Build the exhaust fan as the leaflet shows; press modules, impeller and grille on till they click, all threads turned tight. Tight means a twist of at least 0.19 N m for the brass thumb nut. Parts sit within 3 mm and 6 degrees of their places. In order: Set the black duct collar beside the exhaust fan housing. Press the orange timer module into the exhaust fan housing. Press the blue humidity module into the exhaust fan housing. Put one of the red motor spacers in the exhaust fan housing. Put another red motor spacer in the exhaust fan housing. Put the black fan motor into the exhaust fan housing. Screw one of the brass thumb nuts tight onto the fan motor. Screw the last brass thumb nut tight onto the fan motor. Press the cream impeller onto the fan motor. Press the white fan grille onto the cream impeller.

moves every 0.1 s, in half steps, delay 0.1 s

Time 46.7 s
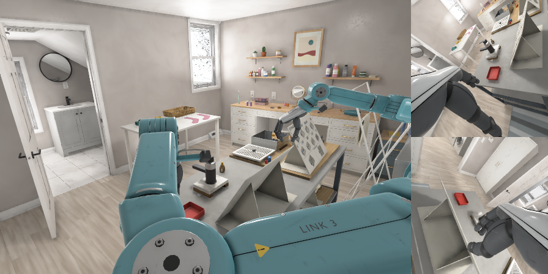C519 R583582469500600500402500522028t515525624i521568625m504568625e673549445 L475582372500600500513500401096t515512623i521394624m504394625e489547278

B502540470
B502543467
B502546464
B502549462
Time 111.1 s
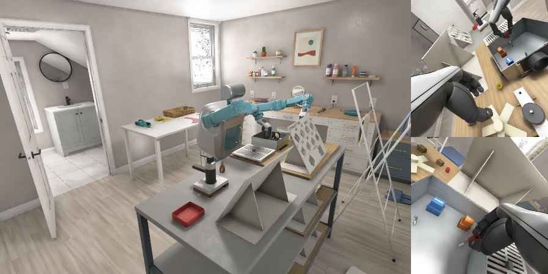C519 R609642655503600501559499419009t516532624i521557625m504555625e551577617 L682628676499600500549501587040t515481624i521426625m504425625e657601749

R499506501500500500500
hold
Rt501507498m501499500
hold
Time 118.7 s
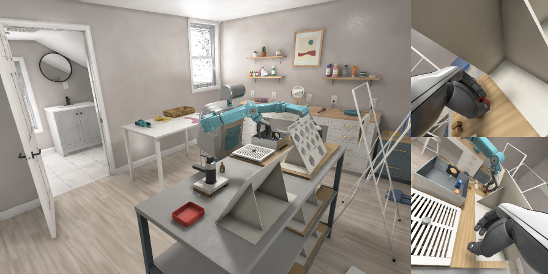C519 R587619592500600500592500539027t515526625i521568626m505568626e499595589 L695646643500600500425500566011t515469624i521443625m504443625e654600729

hold
L496480504
L490462512500498500500e501474513
L469446537499494499500e507464546
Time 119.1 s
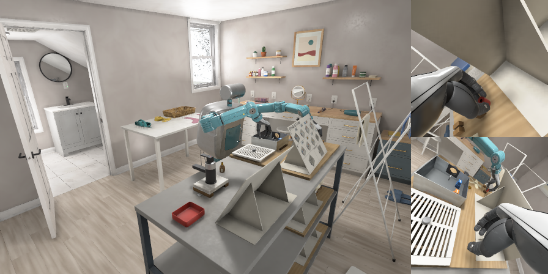C519 R587619592500600500592500539027t515526625i521568626m505568626e499595589 L694642644500600500425500566011t515469624i521443625m504443625e654598730

L448442561499492499500e509464575
L429452579499490499500t499493498e507468591
L416468586499488501500t499492498m500503498
L404482582499488501500t500491498i500505499
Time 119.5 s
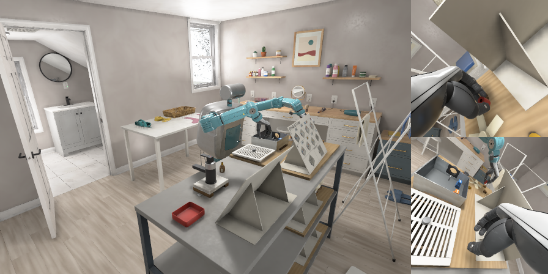C519 R587619592500600500592500539027t515526625i521568626m505568626e499595589 L680632659502600498420502561011t514469624i521443625m504443625e655592748

L396488573499488501500m500504498
L388496562500486500500t500491498e495488542
L383500550500486500500i499505498e492482518
L379508537500488500500e495480494
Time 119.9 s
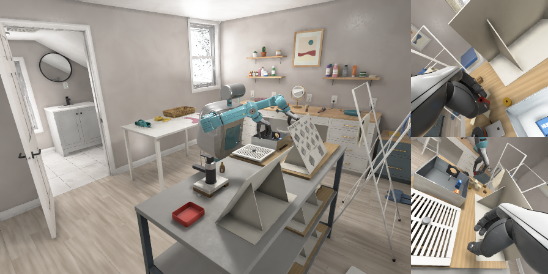C519 R586619592500600500592500539027t515526625i521568626m505568626e499595589 L657631672503600496415504553010t514468624i521443625m504443625e655589758

L381516525501488501500e497478470
L395522515500488500500
L407530512500490500500
L433540507
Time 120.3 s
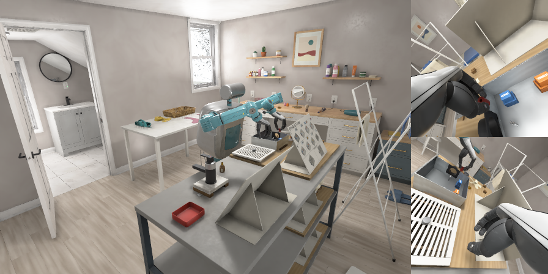C519 R586619592500600500592500539027t515526625i521568626m505568626e499594589 L635635677504600496411506545010t514468624i521443625m504443625e654586750

L459542502500498503500
L479536501t500493498i500504499
L492526500t500494499i500503499m501503499
L497514500
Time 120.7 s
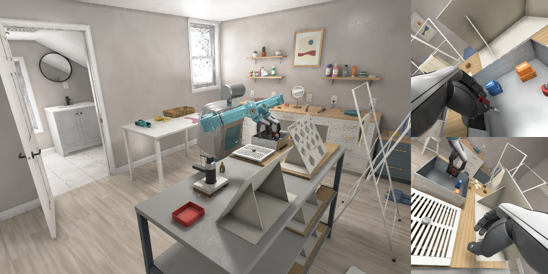C519 R587619592500600500592500539027t515526625i521568626m505568626e499594589 L630643677503600496411505545010t514468624i521443625m504443625e654589745

L500506500
Lt500494498
hold
hold
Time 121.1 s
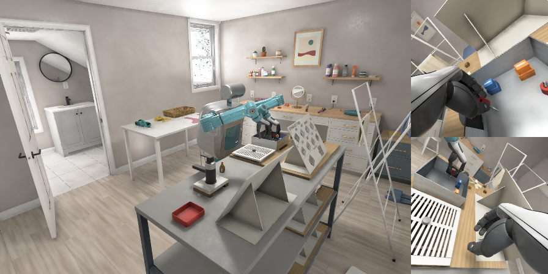C519 R587619592500600500592500539027t515526625i521568626m505568626e499594589 L630643677503600496411505545011t514468624i521443625m504443625e655589745

L499502501500500503500
L499504501500500506500
L499506501
L500506500
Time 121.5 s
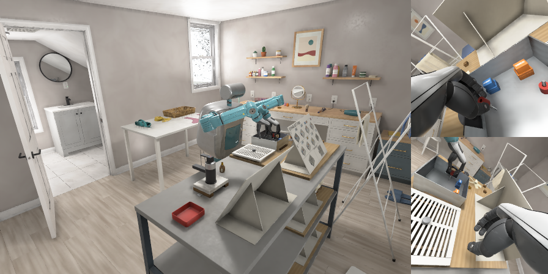C519 R587619592500600500592500539027t515526625i521568626m505568626e499594589 L629644678501600496411502545011t514468624i521443625m504443625e655590746

L500510500
L500514500e501502499
L500520500e503502500
L500526500
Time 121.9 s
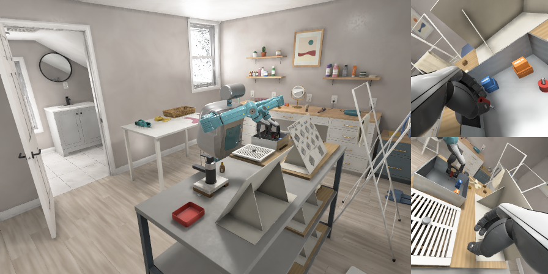C519 R587619592500600500592500539027t515526625i521568626m505568626e499595589 L629647678501600496411502545011t514468624i521443625m504443625e655591745

R500498500 L500530500
L500532500
L500528500
L499522501
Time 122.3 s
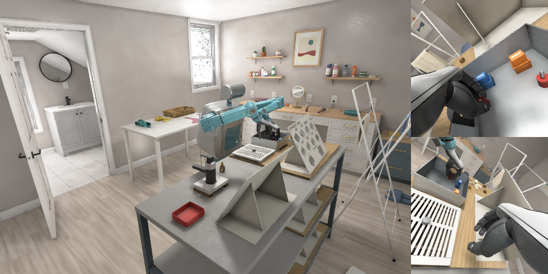C519 R587619592500600500592500539027t515526625i521568626m505568626e499595589 L629653678501600496411502545011t514468624i521443625m504443625e656594744

L500516500
L500510500
L500506500
hold
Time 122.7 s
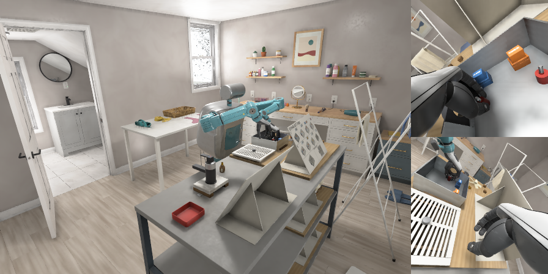C519 R587619592500600500592500539027t515526625i521568626m505568626e499594589 L629656678501600496411503545011t514468624i521443625m504443625e656596743

L500500500
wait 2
Lt500497499i500502499m500502499
L500498500t500499500i500500501m500501500
Lt500501500i500499500m500499500
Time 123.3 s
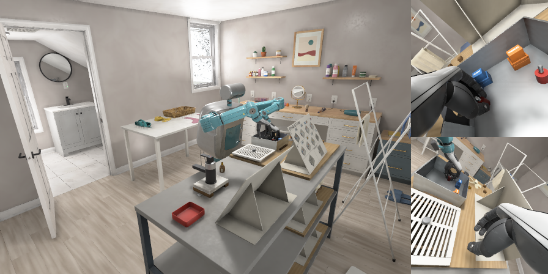C519 R587619592500600500592500539027t515526625i521568626m505568626e499594589 L629656678501600496411502545011t514469624i521443625m504443625e656596743

L500496500t500502500i500498500m500498500
L500488500t500502500i500498500m500497500
L500474500t500503500i500497500m500497500
L501448501i500496500m500496500
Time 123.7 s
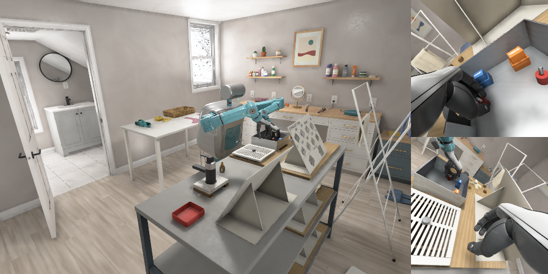C519 R587619592500600500592500539027t515526625i521568626m505568626e499594589 L629653678501600496411503545016t514471624i521440625m504440625e656594744

L500428503t501501500i500495500m500495500e491454517
L499428501t501499500
L499444499m500498500
L501470499
